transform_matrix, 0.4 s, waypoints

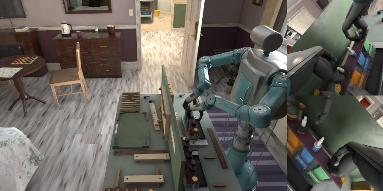R 481 -15 138, 0 0 -100, 98 20 0, 27, tips 11 24 124, 21 64 125, 4 67 126. L 482 149 180, 0 -1 -100, -87 49 0, 50, tips 15 -14 124, 21 -79 126, 4 -79 125. Base. Camera 819 1215 1050, 1 -84 -54, -100 0 -2
right matrix: -0.199 0.980 0.002 0.481 0.980 0.199 0.001 -0.015 0.001 0.002 -1.000 0.138; gripper: 0.027; thumb: 0.011 0.024 0.124; index: 0.021 0.064 0.125; middle: 0.004 0.067 0.126
left matrix: -0.494 -0.869 -0.001 0.482 -0.869 0.494 -0.007 0.149 0.007 -0.003 -1.000 0.180; gripper: 0.050; thumb: 0.015 -0.014 0.124; index: 0.021 -0.079 0.126; middle: 0.004 -0.079 0.125
base: 0.000 0.000 0.000

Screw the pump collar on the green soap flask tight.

right matrix: -0.008 1.000 0.003 0.481 1.000 0.008 0.002 -0.017 0.002 0.003 -1.000 0.138; gripper: 0.012; thumb: 0.021 0.054 0.114; index: 0.020 0.047 0.119; middle: 0.005 0.053 0.121
left matrix: -0.494 -0.869 0.000 0.482 -0.869 0.494 -0.007 0.149 0.006 -0.003 -1.000 0.180; thumb: 0.016 -0.014 0.124
